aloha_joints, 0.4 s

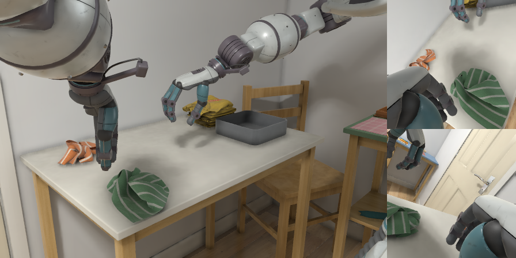R joints 88 52 -101 125 30 -31 46, 555 -4 153, 16 22 -96, 55 79 27, 36, tips 21 30 153, 30 86 154, 6 86 155. L joints 70 86 -77 130 68 -45 8, 464 339 156, -10 9 -99, -76 64 13, 36, tips 21 -30 153, 30 -86 155, 6 -86 154. Torso joints 526. Camera -117 753 439, 61 -73 -30, -77 -64 0
[1.218, 1.510, -1.349, 2.272, 1.188, -0.778, 0.143, 0.30, 0.021, -0.030, 0.153, 0.030, -0.086, 0.155, 0.006, -0.086, 0.154, 1.542, 0.899, -1.761, 2.176, 0.526, -0.543, 0.797, 0.30, 0.021, 0.030, 0.153, 0.030, 0.086, 0.154, 0.006, 0.086, 0.155, 0.526]

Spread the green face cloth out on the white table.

[1.203, 1.505, -1.358, 2.268, 1.176, -0.753, 0.130, 0.30, 0.021, -0.030, 0.153, 0.030, -0.085, 0.155, 0.006, -0.085, 0.154, 1.603, 0.823, -1.907, 2.056, 0.600, -0.204, 0.610, 0.30, 0.021, 0.030, 0.153, 0.030, 0.087, 0.154, 0.006, 0.086, 0.155, 0.526]
